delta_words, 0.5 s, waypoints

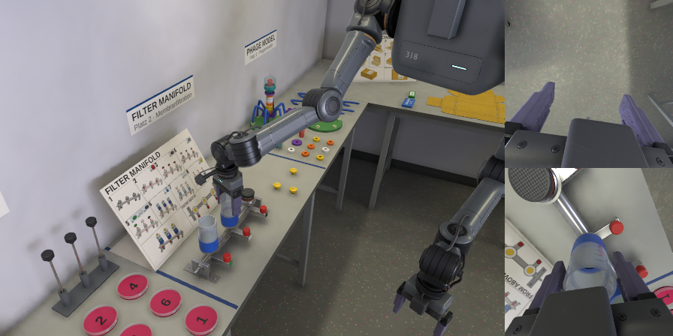R -76 762 921, 0 100 0, 64 0 -77, 68. L 411 842 564, 0 100 0, -65 0 76, 94. Base. Camera 904, 0 56 83, 100 0 0

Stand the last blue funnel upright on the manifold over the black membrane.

R up 7 ccw 18 open 3 L right 0 B500500500
